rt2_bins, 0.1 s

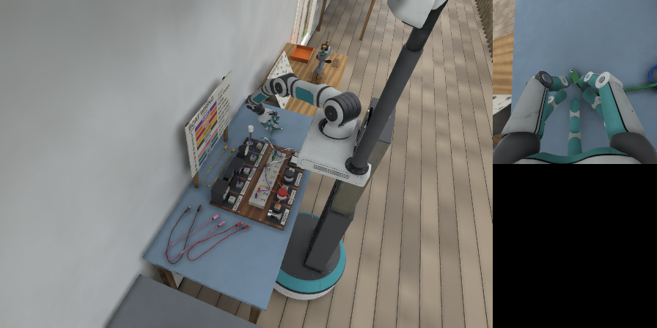R 433 -435 844, -57 -31 -76, 67 37 -65, 30, tips 0 -23 147, 22 -7 146, 13 18 147, -13 18 146, -22 -7 146. Base. Camera 84 1070 2196, 22 -62 -76, -93 -38 4

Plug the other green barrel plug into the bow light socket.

0 122 126 124 128 127 128 204 128 128 128 128 128 128 128 128 128 128 128 128 128 128 128 128 128 128
